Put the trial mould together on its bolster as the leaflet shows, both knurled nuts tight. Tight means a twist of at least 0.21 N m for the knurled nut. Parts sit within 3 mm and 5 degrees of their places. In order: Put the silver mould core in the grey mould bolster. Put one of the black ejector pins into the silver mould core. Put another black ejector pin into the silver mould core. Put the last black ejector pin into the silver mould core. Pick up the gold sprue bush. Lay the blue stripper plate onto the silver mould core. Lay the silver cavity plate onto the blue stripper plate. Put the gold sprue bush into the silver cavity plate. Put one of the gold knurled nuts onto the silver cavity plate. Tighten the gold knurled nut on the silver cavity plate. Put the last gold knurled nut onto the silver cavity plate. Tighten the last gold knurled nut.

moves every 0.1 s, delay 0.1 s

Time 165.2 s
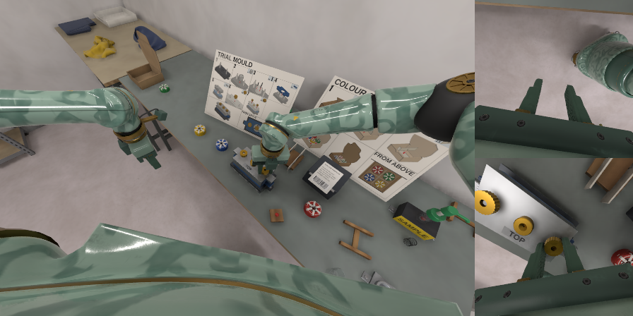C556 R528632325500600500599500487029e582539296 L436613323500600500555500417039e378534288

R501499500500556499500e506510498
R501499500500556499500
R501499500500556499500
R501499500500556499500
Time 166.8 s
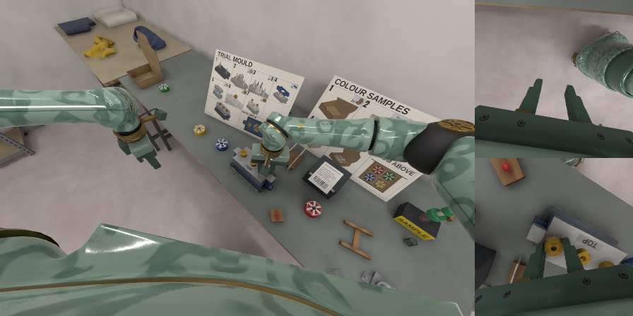C556 R528632326500600501406500533029e589557290 L436613323500600500555500417039e378534287

R501499499500555500500
R500499499500555500500
R500499499499556500500
R500499499499556500500
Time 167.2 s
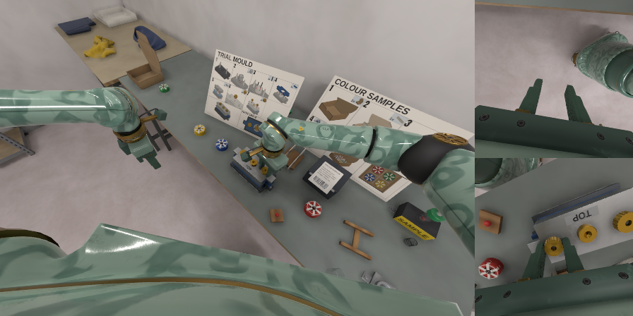C556 R528632325500600501461500592029e589563288 L436613323500600500555500417039e378534287

R500499499500555500500
R500499499500555500500
R500499499500552500500
R500498500500533500500
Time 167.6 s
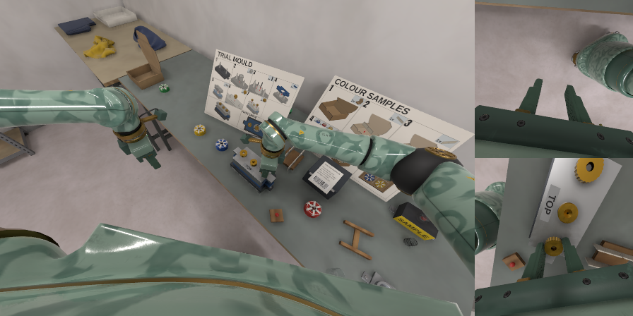C556 R528632325500600500541500591029e589569285 L436613323500600500555500417039e378534287

hold
hold
hold
R500498500500500500510
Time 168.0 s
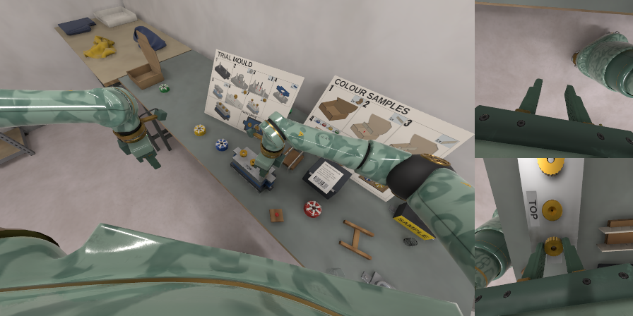C556 R528632325500600500558500581029e588570285 L436613323500600500556500417039e378534288

R500498500500500500509
R500500499
hold
R500500499499488500500
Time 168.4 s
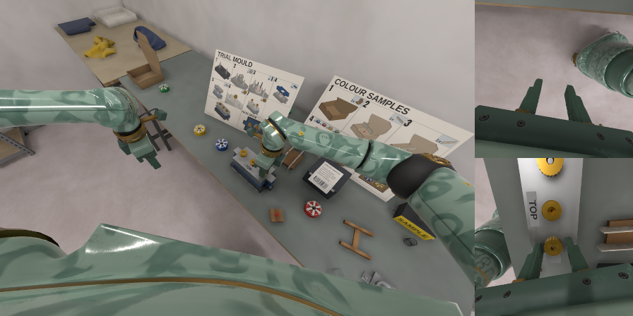C556 R528632325500600500558500581038e588570285 L436613323500600500555500417039e378534288

R500500499500466500500
R500500499500451500500
R500499500500447500500
R500499500500446501500
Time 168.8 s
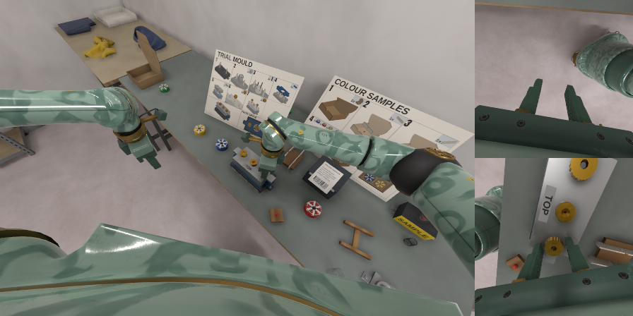C556 R528632325501600500509500600038e589565288 L436613323500600500555500417039e378534288

R500499499500446501500
R501499499500446500500
R500499499500446500500
R500500500500446500500
